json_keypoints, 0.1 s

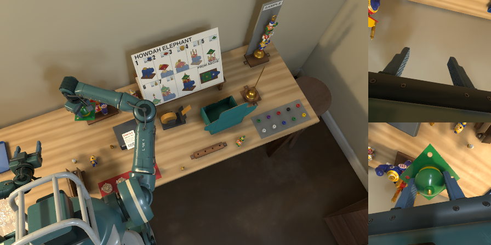R 524 -158 1042, -1 1 -100, -59 81 2, 52. L 479 114 1011, 87 -16 -47, 18 98 -1, 76. Base. Camera -172 -271 2325, 32 -18 -93, -45 -89 2
{"right": {"points": [525.0, -160.0, 1161.5, 544.7, -187.3, 1040.9, 502.3, -129.6, 1042.2]}, "left": {"points": [375.1, 133.4, 1067.2, 487.9, 160.9, 1010.5, 470.9, 66.7, 1011.9]}, "base": [0.0, 0.0, 0.000]}

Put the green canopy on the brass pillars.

{"right": {"points": [541.6, -155.2, 1166.8, 562.4, -175.8, 1046.3, 517.3, -132.2, 1047.4]}, "left": {"points": [375.3, 133.6, 1067.0, 488.0, 161.0, 1010.3, 471.0, 66.9, 1011.7]}}
